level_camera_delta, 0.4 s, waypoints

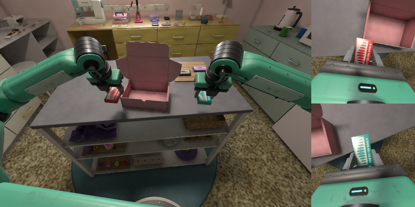R 198 358 403, 5 93 36, 99 -1 -13, 52. L -175 355 430, 4 93 37, 99 0 -12, 52. Base. Head 7 46. Camera 1301, 0 71 71, 100 0 0

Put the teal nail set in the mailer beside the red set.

R435507587501500500499 L588531601500500500499 B500500500
